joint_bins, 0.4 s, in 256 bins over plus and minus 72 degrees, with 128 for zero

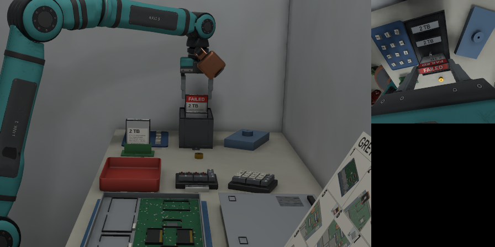R joints -25 10 88 0 82 126, 697 293 163, 0 0 -100, 98 -20 0, 73. Camera 227 -1626 501, 22 95 -21, 98 -22 2

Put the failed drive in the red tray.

131 121 128 128 136 125 147
